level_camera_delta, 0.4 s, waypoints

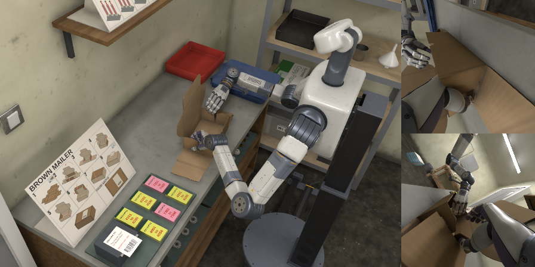R 123 1263 1473, -53 73 -43, -7 -55 -83, 51, tips 15 17 125, 21 82 126, 4 85 125, -12 89 122, -27 88 109. L 33 1327 1279, -74 66 15, -37 -20 -91, 0, tips 17 -41 122, 20 -54 124, 4 -51 123, -12 -51 121, -28 -53 109. Base. Camera 1346, 4 69 72, 100 -5 0

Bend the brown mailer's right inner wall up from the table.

R492517496527514500504t501495500i500499500m500497500r500493500l500496500 L499516496500501502500t501479490i500510495m500505498r499499500l500500500 B500501500
